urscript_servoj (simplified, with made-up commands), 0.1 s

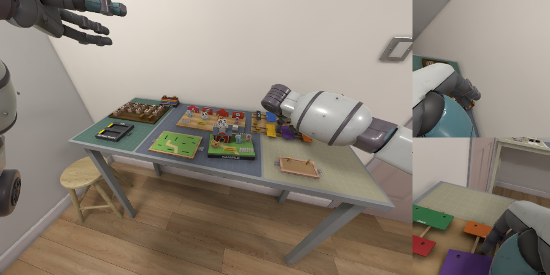R joints 111 37 -80 86 40 -109 144, 898 -298 26, 39 -5 -92, -12 -99 0, 40, tips 22 17 153, 22 99 155, 8 54 93. L joints 87 48 -2 136 48 -104 133, 657 299 446, 76 -62 -21, -54 -77 33, 119, tips 21 14 152, 30 -130 154, 6 -130 154. Torso joints 331. Base. Camera 250 12 454, 78 11 -62, 14 -99 0
right: servoj([1.9426, 0.6503, -1.3977, 1.5010, 0.7008, -1.9082, 2.5216])
right: rq_move(170)
right: set_thumb([0.022, 0.017, 0.153])
right: set_index([0.022, 0.099, 0.155])
right: set_middle([0.008, 0.054, 0.093])
left: servoj([1.5153, 0.8329, -0.0279, 2.3678, 0.8436, -1.8221, 2.3137])
left: rq_move(0)
left: set_thumb([0.021, 0.014, 0.152])
left: set_index([0.030, -0.130, 0.154])
left: set_middle([0.006, -0.130, 0.154])
set_torso([0.331])
set_base([0.000, 0.000, 0.0000])

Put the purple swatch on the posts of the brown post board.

right: servoj([1.9425, 0.6491, -1.3991, 1.4995, 0.6997, -1.9084, 2.5210])
right: rq_move(179)
right: set_thumb([0.022, 0.022, 0.153])
right: set_index([0.022, 0.096, 0.155])
